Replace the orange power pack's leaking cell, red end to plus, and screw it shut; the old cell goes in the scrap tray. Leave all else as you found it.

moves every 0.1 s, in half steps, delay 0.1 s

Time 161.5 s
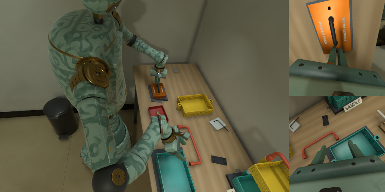C547 R556685335563577487480500402069e482623285 L532710475500600500404500526008e484654528

L500498500501608497500
L500498500501618497500
L500498500499620498500e504498503
L500498500499620498500
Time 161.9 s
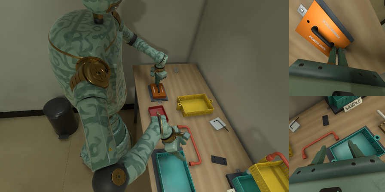C547 R556685335563577487480500402069e482623285 L533710475500600500443500582008e485653529

L500498500501620497500
L500498500501620497500
L500498500501620497500
L501498502501622497500
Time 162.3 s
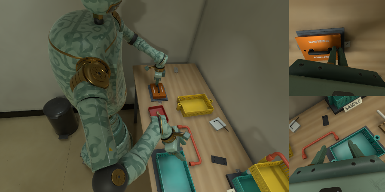C547 R556685335563577487480500402069e482623285 L532710475500600500527500596008e486652530

L498498501500622500500e501496502
L498498501500620500500
L499498503501620497500
L499500503501622497500
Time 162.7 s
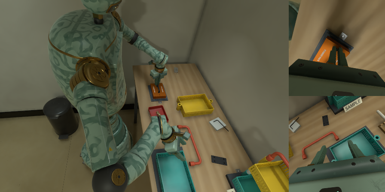C547 R556685335563577487480500402069e482623285 L533710475500600500592500539008e487651530

L499500503501620497500
L501498502501618497500
L501498502501620497500e501498502
L501500502499620498500
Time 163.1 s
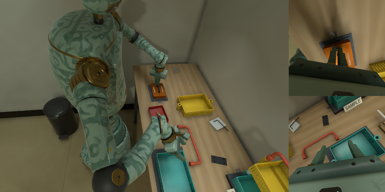C547 R556685335563577487480500402069e482623285 L532710475500600500587500451008e488649531

L500500500499620498500
L498500501501622497500
L498500501501620497500
L500500500501618497500
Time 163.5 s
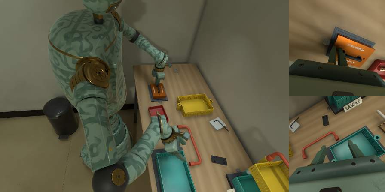C547 R556685335563577487480500402069e482623285 L533710475500600500516500401008e488648531

L500500500499618498500e501500502
L500500500499620498500
L500500500499622498500
L500500500499620498500
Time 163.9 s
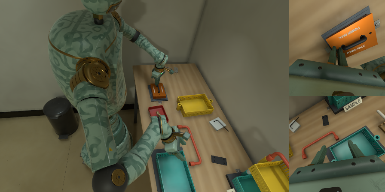C547 R556685335563577487480500402069e482623285 L533710475500600500433500425007e489647532

L500500500499592498500
L501500502499546498500
L501500502500512500500
L501500502500502500500
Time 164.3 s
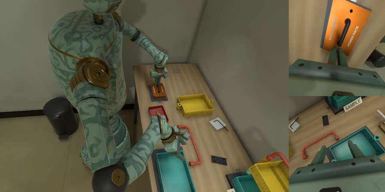C547 R556685335563577487480500402069e482623285 L532710475500600500402500480007e490646532

hold
hold
L501500502500498500510
hold
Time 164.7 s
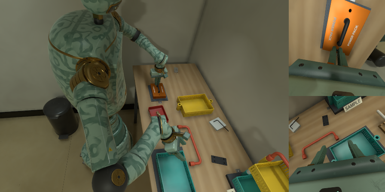C547 R555685335563577487480500402069e482623285 L532710475500600500402500482007e490646532

hold
hold
L498498501500474500500
L497494504500426500500
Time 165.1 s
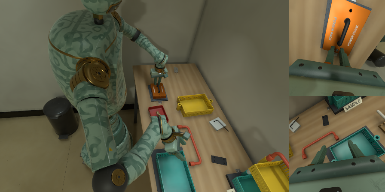C547 R556685335563577487480500402069e482623285 L533710475500600500402500479017e490646532

L498490505500392500500e492502502
L499490503499380503500e493504499
L498492501499378503500
L500494500501380502500
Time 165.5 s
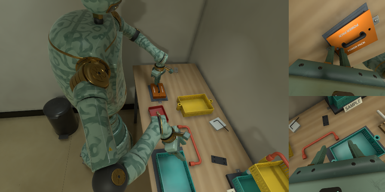C547 R556685335563577487480500402069e482623285 L532708476500600500445500416017e489646533

L500496500501380502500
L500498500500380500500
L500498500500380500500
L500500500499380503500e495508498
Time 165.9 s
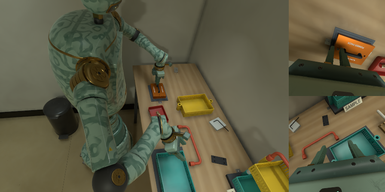C547 R556685335563577487480500402069e482623285 L532708476500600500532500405017e489646533

L500500500499382503500
L498500501501380502500
L498498501501382502500
L498500501499382503500
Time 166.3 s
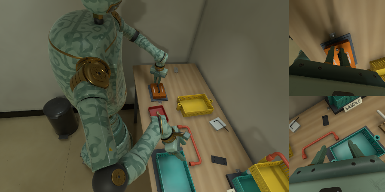C547 R556685335563577487480500402069e482623285 L532708476500600500594500466017e488648532

L500500500499380503500e494508496
L500500500501380502500
L500500500501382502500
L500500500500382500500
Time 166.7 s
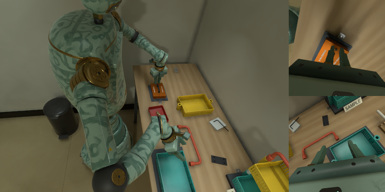C547 R556685335563577487480500402069e482623285 L532708476500600500585500552017e487649532

L497498499498380501500
L497498499499378503500e495506498
L500500500499380503500
L500500500501382502500
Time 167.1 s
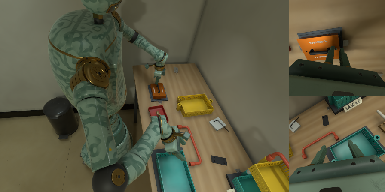C547 R556685335563577487480500402069e482623285 L532708476500600500512500599017e487649531

L500500500501382502500
L499500498499380503500e496508495
L499500498498380501500
L498500496501380502500
